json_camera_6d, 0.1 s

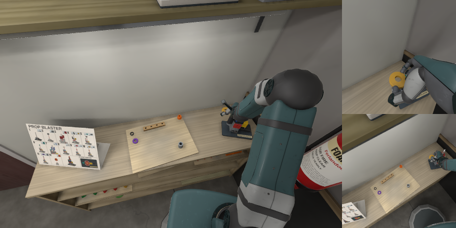R 334 -18 911, -32 24 91, 78 -48 40, 28, tips 16 18 107, 17 76 107, 6 45 62. Base. Head 11 51. Camera 927, 0 -63 -78
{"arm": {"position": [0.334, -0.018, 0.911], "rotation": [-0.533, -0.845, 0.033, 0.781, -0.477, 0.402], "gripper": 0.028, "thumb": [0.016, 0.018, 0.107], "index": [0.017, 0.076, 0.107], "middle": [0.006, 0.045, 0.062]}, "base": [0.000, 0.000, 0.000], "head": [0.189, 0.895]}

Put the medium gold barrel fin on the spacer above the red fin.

{"arm": {"position": [0.385, -0.044, 0.886], "rotation": [-0.487, -0.871, 0.061, 0.823, -0.434, 0.367], "gripper": 0.012, "thumb": [0.016, 0.022, 0.106], "index": [0.017, 0.072, 0.106], "middle": [0.006, 0.045, 0.062]}, "base": [0.000, 0.000, 0.000], "head": [0.189, 0.895]}
